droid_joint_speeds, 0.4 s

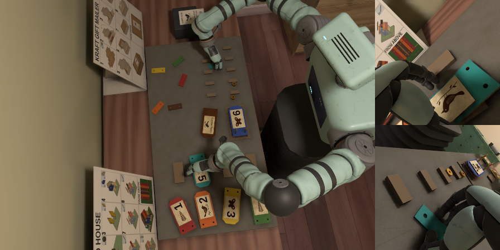R joints 38 74 -32 100 143 -97 -55, 416 -308 10, -1 1 -100, -32 95 1, 13, tips 14 22 90, 15 57 92, 5 37 63. L joints 121 51 -129 114 -148 57 -76, 540 158 35, 2 0 -100, -99 -11 -2, 70, tips 13 2 105, 18 -81 105, 3 -81 105. Torso joints 193. Base. Camera 561 431 1248, 1 -36 -93, -99 11 -5

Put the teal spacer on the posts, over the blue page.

[0.00, 0.00, 0.00, 0.00, 0.00, 0.00, 0.00, 0.88, 0.000, 0.000, 0.000, -0.001, -0.004, -0.002, 0.000, 0.000, -0.003, -0.05, -0.02, 0.00, -0.02, -0.05, 0.00, 0.03, 0.12, 0.000, 0.000, 0.000, 0.000, 0.000, 0.000, 0.000, 0.000, 0.000, 0.000, 0.000, 0.000, 0.000]
